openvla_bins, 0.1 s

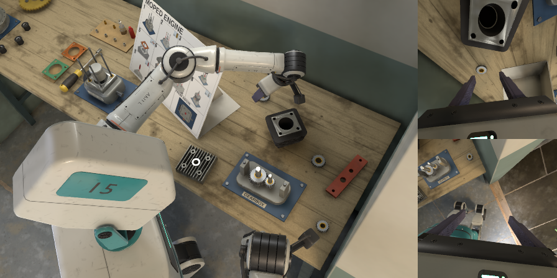R 120 305 867, 11 50 86, 35 79 -50, 128. L 183 -153 1349, -16 16 97, -81 54 -22, 70. Base. Camera 1202, -11 -50 -86

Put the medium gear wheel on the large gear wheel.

128 128 128 128 128 128 255 129 124 140 128 128 128 140 128 128 128
